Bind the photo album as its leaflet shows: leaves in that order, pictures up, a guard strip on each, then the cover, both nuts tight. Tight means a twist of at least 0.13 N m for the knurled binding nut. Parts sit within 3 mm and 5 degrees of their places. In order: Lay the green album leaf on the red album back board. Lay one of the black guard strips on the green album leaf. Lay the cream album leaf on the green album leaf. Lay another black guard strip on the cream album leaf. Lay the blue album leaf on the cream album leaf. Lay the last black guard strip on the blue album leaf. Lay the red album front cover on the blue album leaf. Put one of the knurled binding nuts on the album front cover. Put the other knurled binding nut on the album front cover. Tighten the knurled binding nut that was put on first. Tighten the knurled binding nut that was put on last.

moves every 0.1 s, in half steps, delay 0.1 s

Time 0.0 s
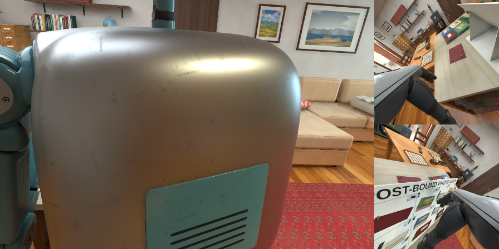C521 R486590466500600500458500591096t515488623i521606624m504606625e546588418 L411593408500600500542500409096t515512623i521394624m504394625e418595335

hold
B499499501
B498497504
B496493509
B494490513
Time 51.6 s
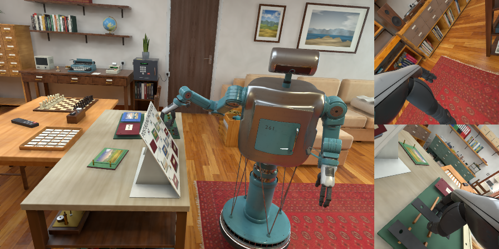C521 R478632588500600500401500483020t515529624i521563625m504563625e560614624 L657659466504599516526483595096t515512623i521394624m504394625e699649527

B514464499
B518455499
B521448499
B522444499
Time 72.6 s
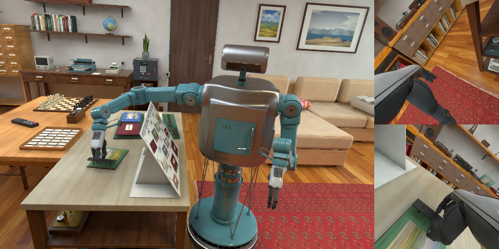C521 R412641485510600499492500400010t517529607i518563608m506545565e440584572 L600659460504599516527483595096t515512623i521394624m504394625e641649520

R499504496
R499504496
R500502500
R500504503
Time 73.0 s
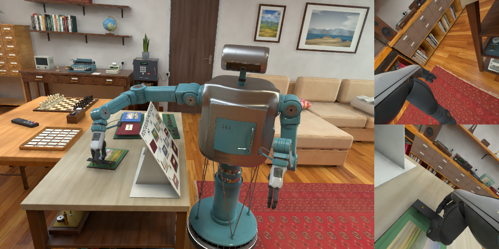C521 R411642484510599499491500400010t517529607i518563608m506545565e440582571 L599659460504599516527483595096t515512623i521394624m504394625e641649520

hold
R503502500
R501502501
R500504503
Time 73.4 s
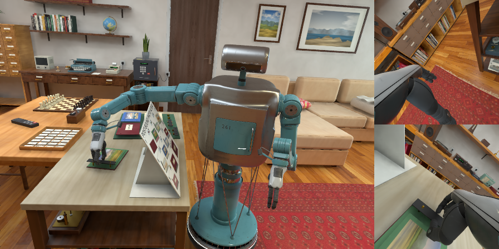C521 R412642484510600499491500400010t517529607i518563608m506545565e440583571 L600659460504599516527483595096t515512623i521394624m504394625e641649520

hold
R500502503
hold
hold
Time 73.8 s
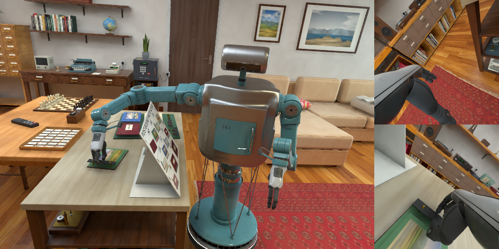C521 R412643485510600499491500400010t517529607i518563608m506545565e440584571 L600659460504599516527483595096t515512623i521394624m504394625e641649520

hold
hold
R499502499
R499504499
R500504500
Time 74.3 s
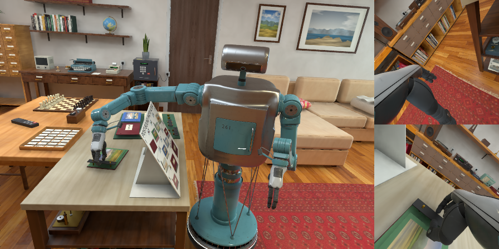C521 R411643485510600499491500400010t517529607i518563608m506545565e440584571 L599659460504599516527483595096t515512623i521394624m504394625e641649520

R501506499
R501508499
R500514500
R500518500
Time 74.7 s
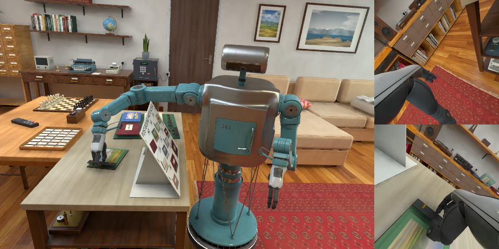C521 R412645485510600499491500400010t517529607i518563608m506545565e440583571 L600659460504599516527483595096t515512623i521394624m504394625e641649520

R500512500
R500504500
hold
hold
Rt499502499i500497499
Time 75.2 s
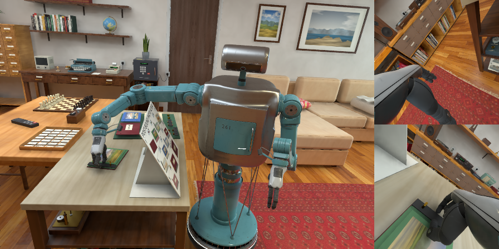C521 R412647485510600499491500400010t517529607i518563608m506545565e440583570 L599659460504599516527483595096t515512623i521394624m504394625e641649520

Rt500501500i500499500
Rt500499500i500501500
Rt500498500i500502500
Rt500497500i500503500
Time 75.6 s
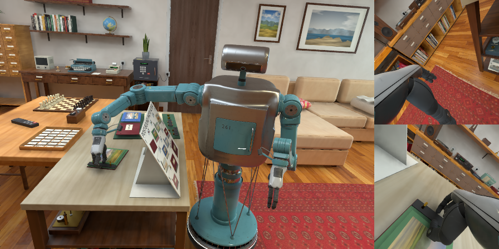C521 R412647485510600499491500400012t517528607i518564608m506545565e440583570 L600659460504599516527483595096t515512623i521394624m504394625e641649520

Rt499493500i499508499m500499504
Rt499492499i499509499m500500506
Rm500499507
Rm500500505
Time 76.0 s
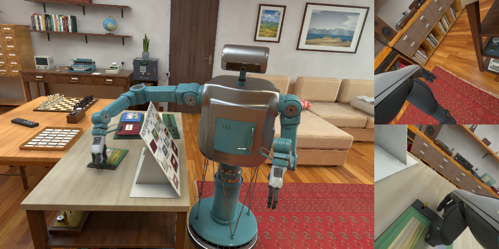C521 R412647485510600499491500400023t516521607i517572607m506544569e440583570 L600659460504599516527483595096t515512623i521394624m504394625e641649520

Rm500500503
R500490500m500500502
R500474500
R504458507500502500500
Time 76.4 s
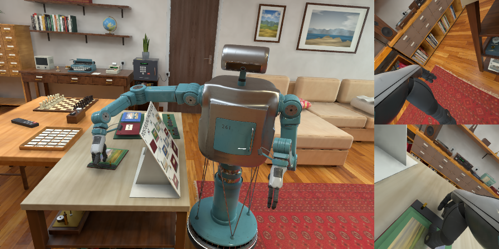C521 R412644485510600499491500400025t516519606i517574607m506543574e440583571 L599659460504599516527483595096t515512623i521394624m504394625e641649520

R506444524500506500500
R512452554500512500500
R517476584501518501500
R521494603501524501500
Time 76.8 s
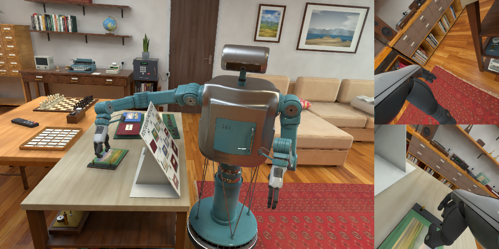C521 R414635495509600498483499401025t516519606i517574607m506543574e446597582 L600659460504599516527483595096t515512623i521394624m504394625e641649520

R523500609503526500500e566558581
R525500607503524500500
R525500607504524502500
R525500607503524500500
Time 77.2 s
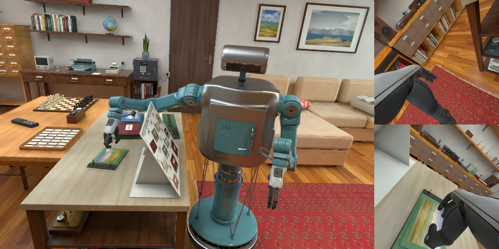C521 R418635515508600497467500405025t516519606i517574607m506543574e457606594 L600659460504599516527483595096t515512623i521394624m504394625e641650520

R525500607503524500500
R526502606503522500500
R526502606503522500500
R525500604503524500500
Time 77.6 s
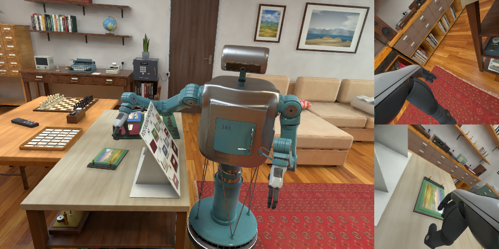C521 R423635538506600497451501413025t516519606i517574607m506543574e474612607 L599659460504599516527483595096t515512623i521394624m504394625e641650520

R525500604503524500500
R525500604501524501500
R523500606501524501500
R523500606503524500500
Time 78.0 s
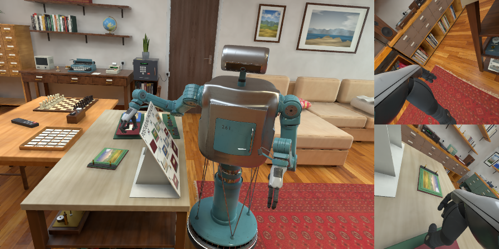C521 R428635560504600497436500423025t516519606i517574607m506543574e493614615 L599659460504599516527483595096t515512623i521394624m504394625e641650520

R523500606503524500500
R523500606501524501500
R523500606501524501500
R523500606503524500500
